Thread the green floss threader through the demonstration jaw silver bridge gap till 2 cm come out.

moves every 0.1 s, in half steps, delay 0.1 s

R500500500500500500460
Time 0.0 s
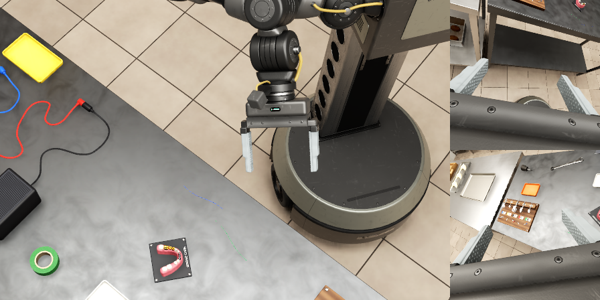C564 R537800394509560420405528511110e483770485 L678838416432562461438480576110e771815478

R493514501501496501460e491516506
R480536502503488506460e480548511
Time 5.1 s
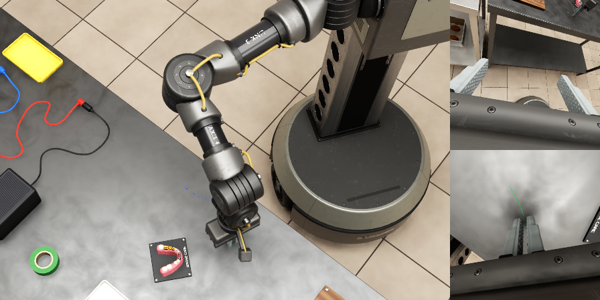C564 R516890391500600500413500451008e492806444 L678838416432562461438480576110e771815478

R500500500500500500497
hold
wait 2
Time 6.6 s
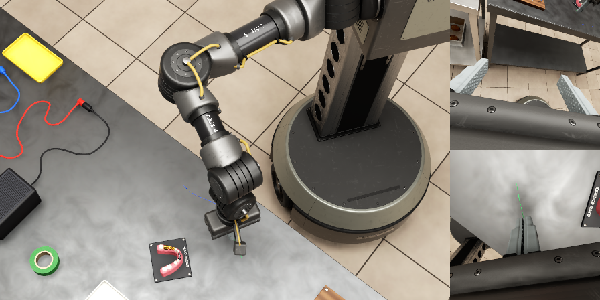C564 R517882392504600498408503462001e490801447 L678838416432562461438480576110e771815478

hold
hold
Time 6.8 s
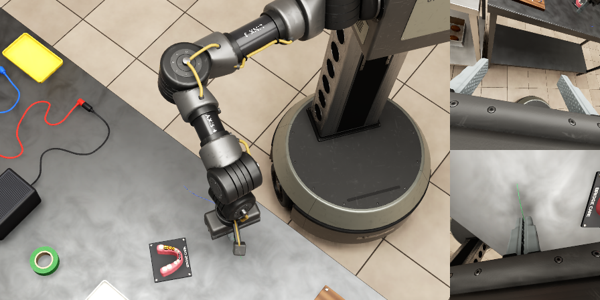C564 R517882392504600498408503462001e490801447 L678838415432562461438480576110e771815478

hold
hold
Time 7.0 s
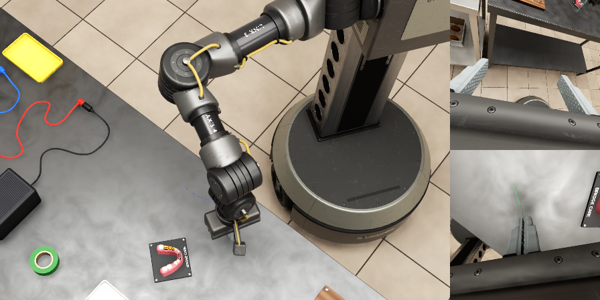C564 R517882392504600498408503462001e490801447 L678838416432562461438480576110e771815478

hold
hold
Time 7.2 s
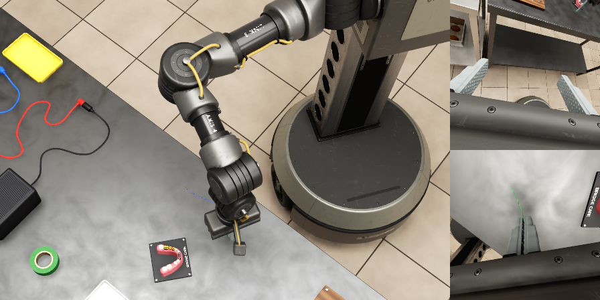C564 R517882392504600498408503462001e490801447 L678838416432562461438480576110e771815478

hold
R500498500499508499500
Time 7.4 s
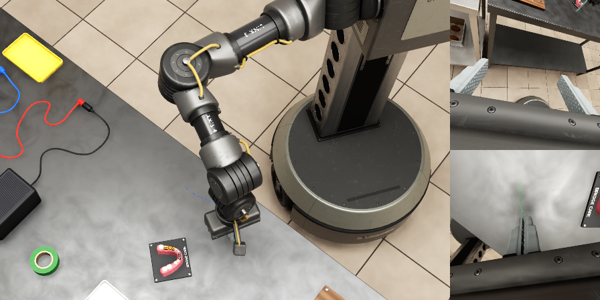C564 R517882392504600498408503462001e490801447 L678838416432562461438480576110e771815478

R500498497496518496500
R499498496494532491500
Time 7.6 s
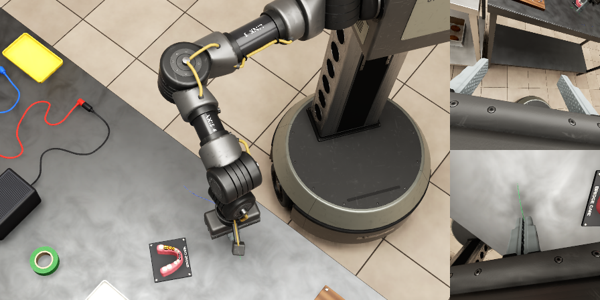C564 R517882391505600497406504467001e490802448 L678838415432562461438480576110e771815478

R497498491493544487500
R496498490493550484500
